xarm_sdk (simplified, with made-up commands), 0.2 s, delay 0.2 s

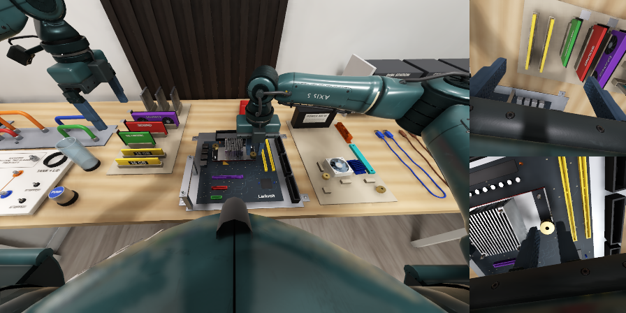R 438 -61 60, 0 0 -100, 1 -100 0, 25. L 461 318 192, 0 0 -100, 100 3 0, 110. Base. Head 0 50. Camera 106 0 426, 64 0 -77, 0 -100 0
right.set_servo_cartesian([437.9, -61.3, 59.8, 179.8, -0.1, 0.6])
right.set_gripper_position(189)
left.set_servo_cartesian([460.5, 317.7, 191.7, -179.9, 0.1, 91.5])
left.set_gripper_position(850)
base.move(0.0, 0.0, 0.0)
head.move(-0.1, 50.0)

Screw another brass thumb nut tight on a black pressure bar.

right.set_servo_cartesian([418.8, -125.4, 79.0, 179.9, -0.2, 9.7])
right.set_gripper_position(259)
left.set_servo_cartesian([460.3, 317.4, 191.5, -179.9, 0.1, 91.5])
